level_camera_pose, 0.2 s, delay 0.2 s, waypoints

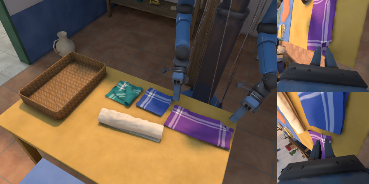R 201 761 686, -12 71 -69, 35 68 64, 16. L 447 762 563, -60 69 -40, 35 68 65, 18. Base. Camera 810, 1 72 69, 100 -2 0
R550690421488571431535568564016 L612691391440569460535568565018 B500500500

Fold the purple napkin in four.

R551688424489572431535568565024 L614687392440569460535568565023
